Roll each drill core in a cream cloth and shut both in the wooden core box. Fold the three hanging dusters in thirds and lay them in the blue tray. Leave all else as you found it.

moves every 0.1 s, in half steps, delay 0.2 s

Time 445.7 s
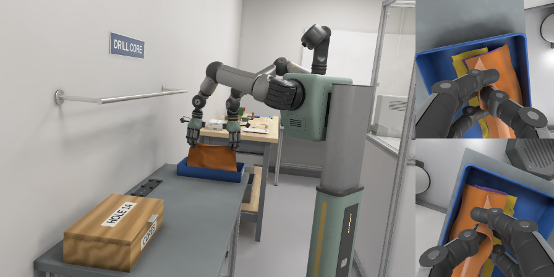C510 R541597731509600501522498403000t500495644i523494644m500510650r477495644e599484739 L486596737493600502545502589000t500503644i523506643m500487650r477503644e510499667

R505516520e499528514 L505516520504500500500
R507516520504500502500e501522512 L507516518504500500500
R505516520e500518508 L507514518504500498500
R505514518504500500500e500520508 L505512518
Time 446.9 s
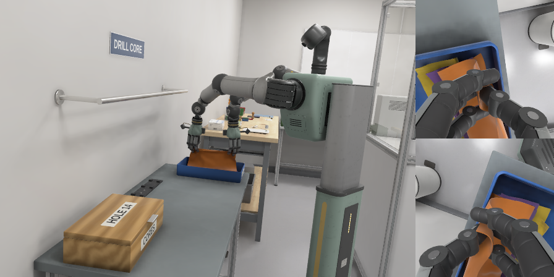C510 R543606743508599507523505403000t500495644i523494644m500510650r477495644e601493745 L488605750496600508545495589000t500503644i523506643m500487650r477503644e518511676

hold
L502500494
hold
hold
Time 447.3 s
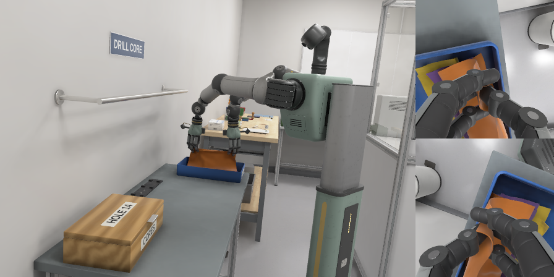C510 R543606743508599507523505403000t500495644i523494644m500510650r477495644e601493745 L488605749496600508545495589000t500503644i523506643m500487650r477503644e518511676

hold
hold
R502502502502498502500 L504502500
R502508504 L504508504
R504512506502500502500 L506512504502498500500
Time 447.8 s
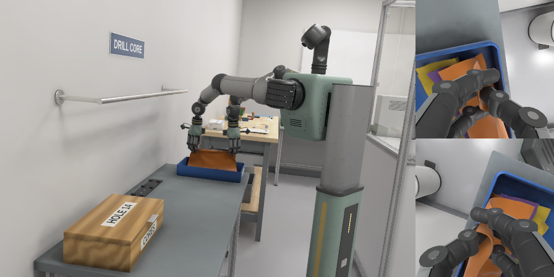C510 R543607743508599507523505403000t500495644i523494644m500510650r477495644e601493745 L487605749496600508545495589000t500503644i523506643m500487650r477503644e517511675

R504512506504500502500 L504512502504498498500
R502512500506500502500 L502512496506498496500
R500512492508502502500 L503512490508498497500
R501512486512502503500 L499512484510498497500
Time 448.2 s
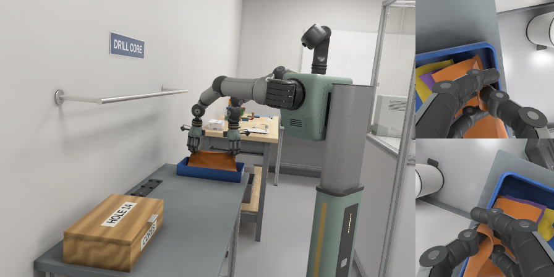C510 R543609745506599509523508403000t500495644i523494644m500510650r477495644e601494746 L488608751497599510544493589000t500503644i523506643m500487650r477503644e518513676

R499510480514500503500 L499512480512498495500
R499512476516500503500 L499512476514500493500
R500514474518502503500 L498512472517500491500
R500516472518502505500 L498512468517498491500
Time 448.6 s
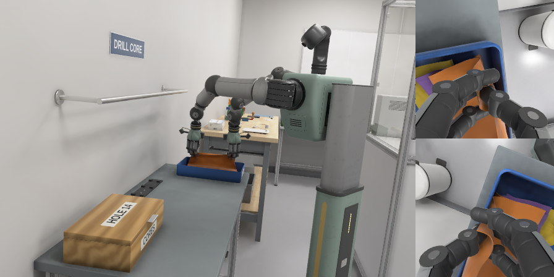C510 R542612742504598518522516404000t500495644i523494644m500510650r477495644e598496744 L488611748500598517543484589000t500503644i523506643m500487650r477503644e510513669

R500514470518500505500 L498514468516498493500
R500514470518500503500e472522470 L500514472516500493500
R500512472518500503500e474534474 L500512472516500493500
R501510478516502503500 L499508476514498493500
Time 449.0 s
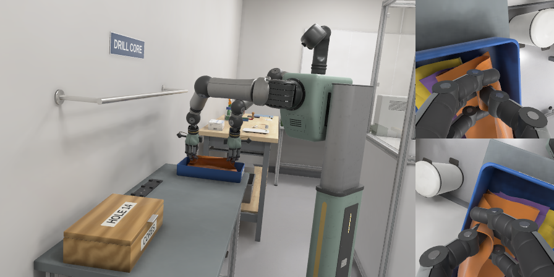C510 R542616736502595531521530407000t500495644i523494644m500510650r477495644e593498738 L487615742505595529541471587000t500503644i523506643m500487650r477503644e498514655

R501508482512502503500 L501506480510498495500
R501504488508502502500t500511495 L501502488508498497500
R502500492 L502500492
R504500496502500500500
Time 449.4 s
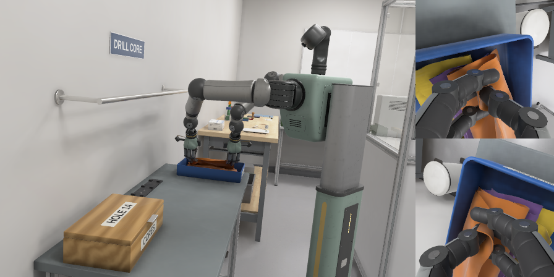C510 R541618731501592540519539410000t500495644i523494644m500510650r477495644e588503733 L486617738509592538539461584000t500503644i523506643m500487650r477503644e492517643

hold
hold
hold
hold
hold
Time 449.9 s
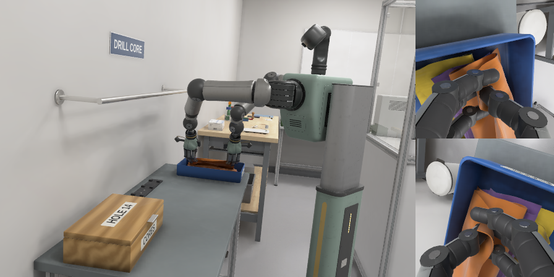C510 R541618731501591542519541411000t500496644i523494644m500511650r477495644e587503731 L486617737510591540538460583000t500503644i523506643m500487650r477503644e491518641

hold
L504496502
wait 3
R502498496504504500500 L500500494504498498500
R502500492508506500500 L500502492508496497500
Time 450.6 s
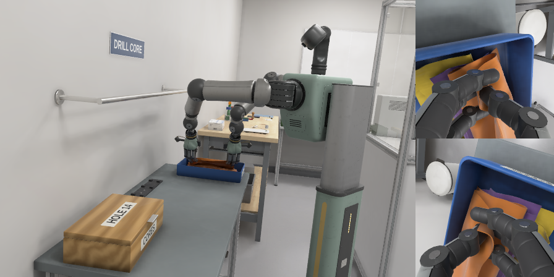C510 R541618731501591542519541411000t500496644i523494644m500511650r477495644e587503731 L486617737510591540538460583000t500503644i523506643m500487650r477503644e491518641

R501500490508506500500 L501502490508496497500
R502500494 L500498492506496498500
R504500498502502502500
hold
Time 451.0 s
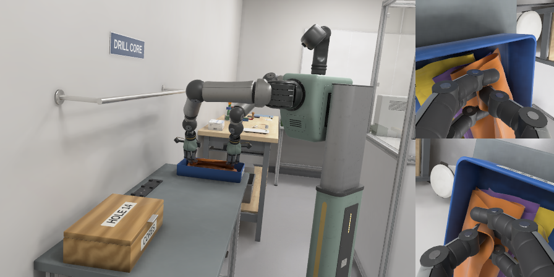C510 R541618730502589545516544412000t500496644i523494644m500511650r477495644e585505728 L486618736510589544535456582000t500503644i523506643m500487650r477503644e489519637

hold
hold
hold
R500496496t500510495 L500498496
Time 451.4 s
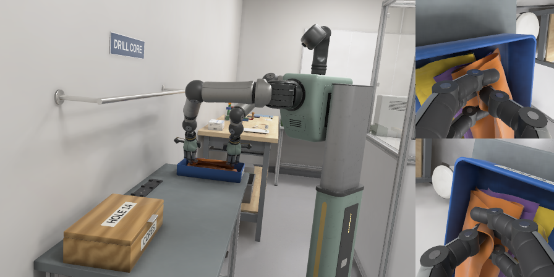C510 R541619730502589546515545412000t500496644i523494644m500511650r477495644e584505728 L486617736510589545535455582000t500503644i523506643m500487650r477503644e489520636

R500496494500500498500t500502497i500508502m500492495r500507501 L500498494500498500500t500498497i500492502m500509495r500493501
R502498494500502498500t500488501i500522504m500505497r500519503 L502496494500496500500t500513501i500478504m500496497r500481503
R502498492500504500500t500478501i500527503m500514497r500523502 L502496494500494500500t500524502i500473503m500488497r500475503
R502498492500506502500t500476502i500520501m500516498r500524502 L502496492500494500500t500525502m500486498r500478502
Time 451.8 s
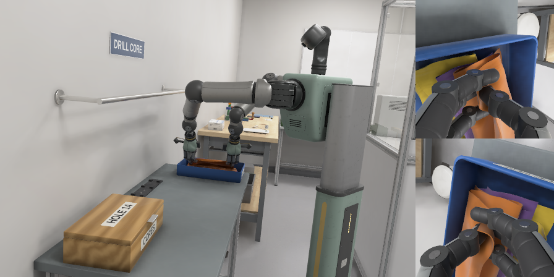C510 R541618729502589546515545412000t500496644i523495644m500511650r477496644e584505727 L486618735510589545534455582000t500503644i523505644m500487650r477502644e489520636

R503496490500506500500t500484501i500516500 L503496490500494500500i500484500m500489499
R501494490498506500500i500509500m500506500 L503494488498494502500t500508500m500495500r500493500
R501494488498508500500r500504500 L501494488496494502500
R501492488496508500500 L501492488496494502500
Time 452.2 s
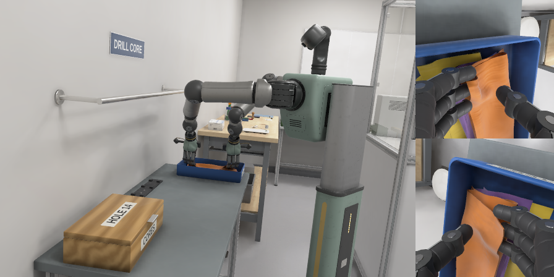C510 R541618727504589546512545412032t500475645i523520647m500525647r477522647e583506726 L486617734508589545530454584031t500525645i523479647m500475647r477477647e488519633

R501490488494506500500 L503488488496494502500
R501484488494506502500 L503484486494492502500
R501480484492508502500 L503480484492492502500
R501474486492508500500 L503474486490494503500
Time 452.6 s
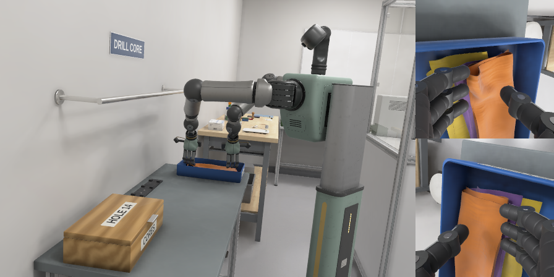C510 R540617725507590543507542410036t500472645i523526647m500526647r477526647e583506725 L485616731505590543527457586036t500527645i523474647m500474647r477474647e488518632

R501468488490508499500 L501468488490494503500
R503462490490506499500e508468504 L501460488490492501500
R503456490490506501500e508454498 L503454490490492501500
R502450492492508502500e512462505 L504450494492494502500
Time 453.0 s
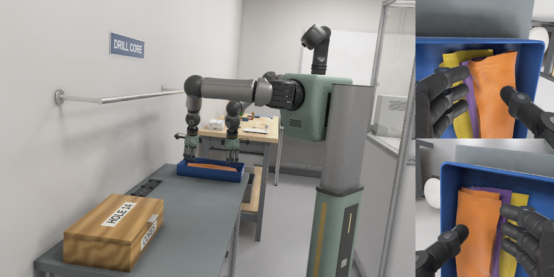C510 R540611722509593537502537407037t500472645i523526647m500526647r477526647e584503727 L485611728501593537523463590036t500527645i523474647m500474647r477474647e488514632

R504450496492508502500e515468511 L504450498492494502500
R504456500490508499500e516464507 L502454500490494501500
R502460502490508499500e512464501 L502460502490494501500
R502470502492506500500e510474501 L502468502492492502500
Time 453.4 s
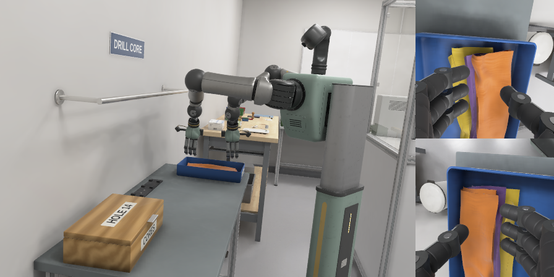C510 R540601720510595530496530405037t500472645i523526647m500526647r477526647e587493729 L485601726499595531518469594036t500527645i523474647m500474647r477474647e488507634

R504480500496506502500 L504480498494494502500
R504490498498504502500 L504490498496496502500
R502496498
hold
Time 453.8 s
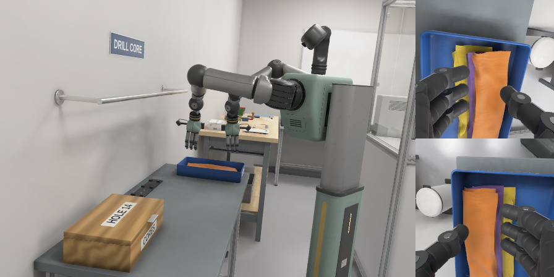C510 R540595720511596524491525404037t500472645i523526647m500526647r477526647e590487729 L485594726496597525513475596036t500527645i523474647m500474647r477474647e490503637

hold
R522490495500494500500t500499500i500501500m500501500r500502500 L517490481500494500500t500501500i500499500m500499500r500499500
R541480490500488502500t500496500i500505500m500504500r500505500 L532480462502488498500t500505500i500495500m500496500r500496500
R549474487500484504500t500492500i500508500m500508500r500508500 L539474452502484496500t500508500i500492500m500492500r500492500
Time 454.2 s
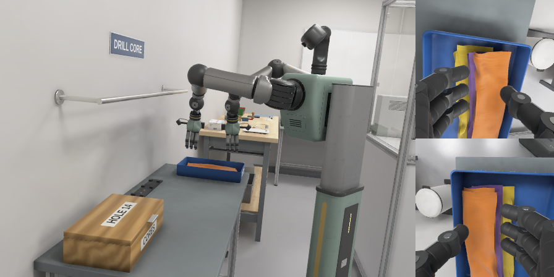C510 R540595720511597523491524403037t500472645i523526647m500526647r477526647e590487730 L485594727496597525512476596036t500527645i523474647m500474647r477474647e490503638

R551474485500482504500t500489500i500511500m500510500r500510500 L541472450500482496500t500511500i500490500m500490500r500490500
R551474487502482504500t500488500i500512500m500512500r500511500e533454510 L543474449500482498500t500512500i500489500m500488500r500488500
R551474487500482504500t500488500i500512500m500512500r500512500e534446502 L543476451500482496500t500513500i500488500m500488500r500488500
R553472487500482504500t500487500i500512500m500512500r500512500e538456508 L543474447500482496500t500513500i500488500m500488500r500488500
